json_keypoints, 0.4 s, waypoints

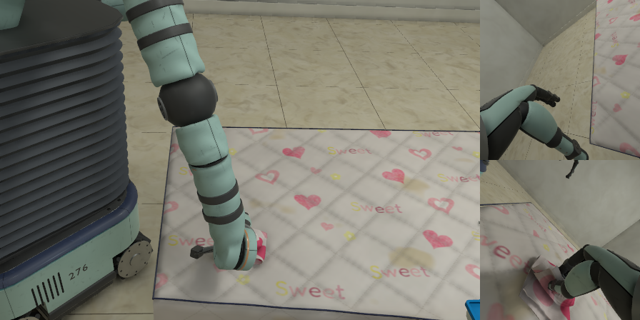R 272 -437 34, 29 18 -94, 80 49 34, 0, tips 13 32 104, 17 44 106, 5 41 106. L 466 -20 252, 0 0 -100, -100 0 0, 81, tips 13 10 103, 18 -89 104, 3 -89 105. Camera -312 -911 812, 62 51 -60, 67 -74 5
{"right": {"points": [236.3, -458.4, 146.4, 263.6, -441.7, 30.3, 279.6, -431.9, 37.2], "thumb": [12.7, 31.8, 104.3], "index": [16.8, 43.6, 105.8], "middle": [5.0, 41.1, 106.0]}, "left": {"points": [466.5, -19.4, 371.5, 416.1, -19.6, 251.6, 516.7, -19.6, 251.5], "thumb": [12.8, 10.3, 103.3], "index": [17.8, -89.0, 104.3], "middle": [3.4, -89.5, 105.3]}}

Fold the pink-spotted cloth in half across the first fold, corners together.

{"right": {"points": [238.5, -456.6, 147.6, 236.8, -456.8, 24.6, 281.6, -429.4, 35.7], "thumb": [12.8, 16.2, 104.5], "index": [17.9, 62.1, 105.4], "middle": [3.1, 61.5, 104.5]}, "left": {"points": [467.2, -19.9, 371.7, 416.8, -19.7, 251.7, 517.4, -19.7, 251.6]}}
